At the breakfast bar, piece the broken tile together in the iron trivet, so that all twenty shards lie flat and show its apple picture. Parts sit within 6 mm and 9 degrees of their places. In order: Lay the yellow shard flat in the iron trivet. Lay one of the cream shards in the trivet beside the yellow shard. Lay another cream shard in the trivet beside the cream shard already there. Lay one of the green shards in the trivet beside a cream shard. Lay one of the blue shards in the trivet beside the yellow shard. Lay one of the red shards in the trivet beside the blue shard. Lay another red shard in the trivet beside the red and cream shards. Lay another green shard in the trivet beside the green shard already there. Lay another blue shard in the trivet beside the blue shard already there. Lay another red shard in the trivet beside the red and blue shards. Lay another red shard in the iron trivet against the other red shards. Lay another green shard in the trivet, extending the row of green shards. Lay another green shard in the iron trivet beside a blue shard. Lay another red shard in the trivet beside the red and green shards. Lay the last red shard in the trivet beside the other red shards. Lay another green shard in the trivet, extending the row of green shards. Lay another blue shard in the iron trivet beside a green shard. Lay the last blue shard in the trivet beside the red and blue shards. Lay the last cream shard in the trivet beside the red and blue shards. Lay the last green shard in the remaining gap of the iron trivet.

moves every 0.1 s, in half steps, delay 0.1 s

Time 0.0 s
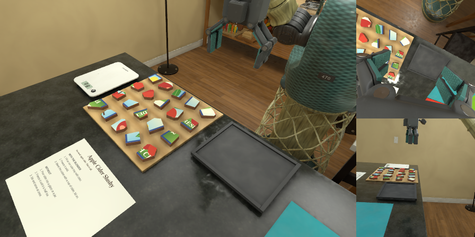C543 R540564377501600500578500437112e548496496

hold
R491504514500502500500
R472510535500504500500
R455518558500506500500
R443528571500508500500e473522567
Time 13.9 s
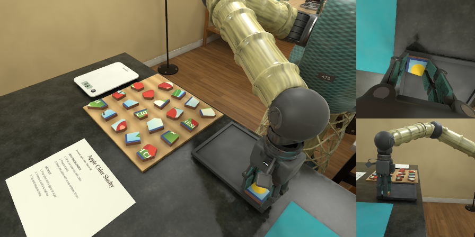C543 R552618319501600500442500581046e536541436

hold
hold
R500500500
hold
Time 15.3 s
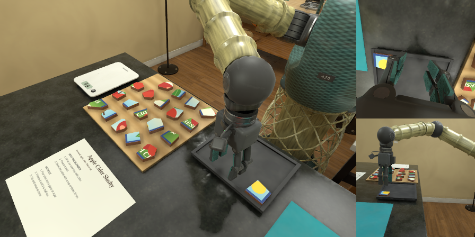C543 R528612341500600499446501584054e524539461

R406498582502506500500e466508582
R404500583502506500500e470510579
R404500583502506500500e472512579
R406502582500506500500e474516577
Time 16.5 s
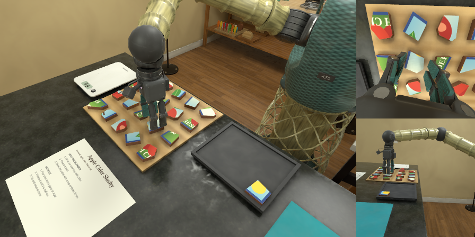C543 R486616379501600500455500589054e513546495

hold
hold
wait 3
R502496500
R504496498
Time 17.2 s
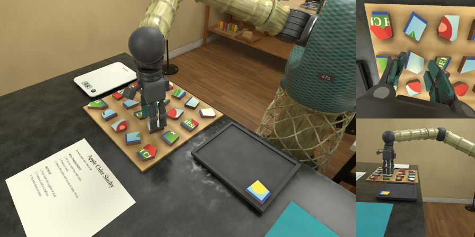C543 R486616379500600500455500589054e513546495

hold
R502500500
hold
R500500500500500500507
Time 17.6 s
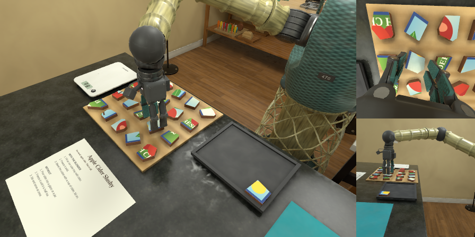C543 R487616378500600500455500589054e513546495

R502504498
R504510498
R504514498
R502514500
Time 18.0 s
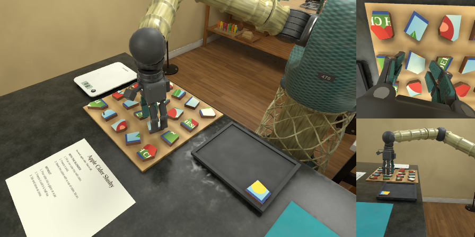C543 R487617378500600500455500589061e513547495

R502510500
hold
R502502500
hold
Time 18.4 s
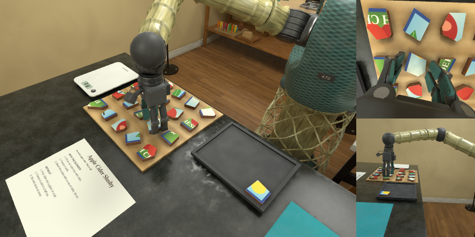C543 R487619378500600500455500589061e513547495

hold
hold
hold
R500500500
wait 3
R502500500500500500486
